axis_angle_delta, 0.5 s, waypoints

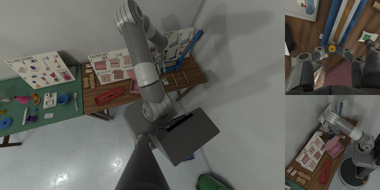R 462 -318 103, 0 0 -100, -100 -5 0, 21, tips 0 -25 176, 30 102 173, 0 20 177, -30 102 173. Camera -11 128 913, 31 -19 -93, -51 -86 0

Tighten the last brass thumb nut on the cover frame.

position: -0.1 -0.1 0.0; rotation: -0.04 0.10 -0.99 1.7; gripper: 0.7; thumb: 0.0 0.3 0.0; index: 0.0 -0.3 0.2; middle: 0.0 -0.3 0.0; ring: 0.0 -0.4 0.2
